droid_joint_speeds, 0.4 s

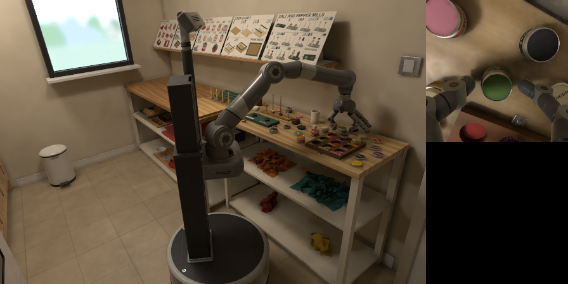R joints -24 45 -22 64 -2 80 15, 753 167 36, 10 9 -99, 80 -59 3, 58, tips 0 -42 176, 30 124 157, 0 39 178, -30 124 157. Torso joints 567. Base. Camera 3 -1243 675, 2 91 -42, 100 -5 -8

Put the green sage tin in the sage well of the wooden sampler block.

[0.00, 0.00, 0.00, 0.00, 0.00, 0.00, 0.00, 0.84, 0.000, 0.009, 0.000, 0.000, 0.003, 0.000, 0.000, -0.008, 0.000, 0.000, 0.003, 0.000, 0.000, 0.000, 0.000, 0.000]
